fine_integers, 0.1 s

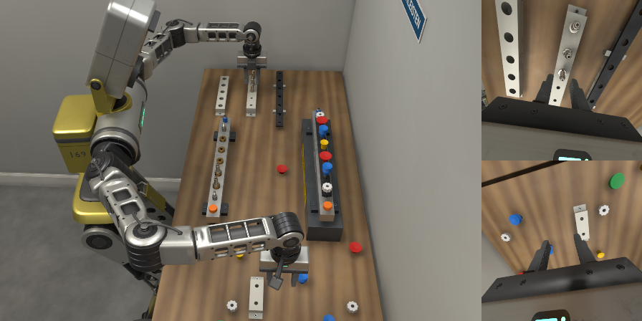R 469 -458 132, 0 1 -100, -99 11 0, 46. L 462 449 82, 0 0 -100, 99 -11 0, 32. Base. Camera 354 -1013 1113, 3 70 -71, 100 -5 -2
46867,-45799,13216,-20888,23430,71,4626,46174,44877,8244,23432,20914,-92,3226,0,0,0

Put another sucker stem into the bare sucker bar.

46851,-45792,13224,-20889,23432,71,4626,46239,44989,6021,23461,20906,-24,3226,5,0,1
